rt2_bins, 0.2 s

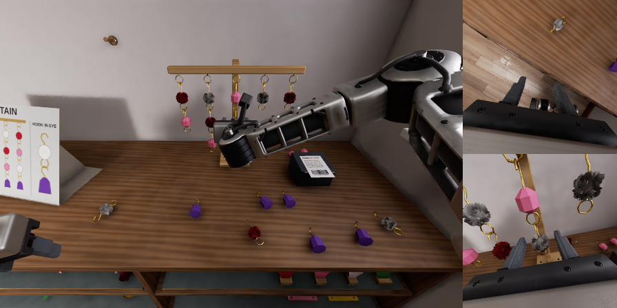R 597 -210 1010, 93 -33 -18, -33 -94 0, 56. L 376 240 931, 34 0 -94, 0 -100 0, 56. Base. Head -19 35. Camera 123 -29 1248, 77 -27 -58, -33 -94 0

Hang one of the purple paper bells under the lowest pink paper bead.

0 125 129 128 128 128 128 125 128 128 128 128 128 128 126 128 128 128 128 128
